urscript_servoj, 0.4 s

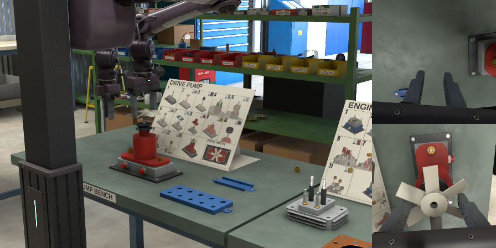R joints 85 8 -113 119 -71 -15 109, 258 -1 209, 0 0 -100, -100 0 0, 72. L joints 82 57 -124 126 -58 -27 -40, 284 218 162, 0 1 -100, -22 -98 -1, 29. Torso joints 919. Base. Camera -908 -1270 574, 71 66 -23, 68 -74 -1
servoj([1.4883, 0.1379, -1.9799, 2.0738, -1.2345, -0.2702, 1.9051]) # right
rq_move(87) # right
servoj([1.4280, 0.9972, -2.1568, 2.2035, -1.0144, -0.4682, -0.6958]) # left
rq_move(187) # left
set_torso([0.919])
set_base([0.000, 0.000, 0.0000])

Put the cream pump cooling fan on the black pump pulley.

servoj([1.4483, 0.1317, -2.0184, 2.0305, -1.1995, -0.3109, 1.8669]) # right
rq_move(101) # right
set_base([0.000, 0.000, 0.0001])
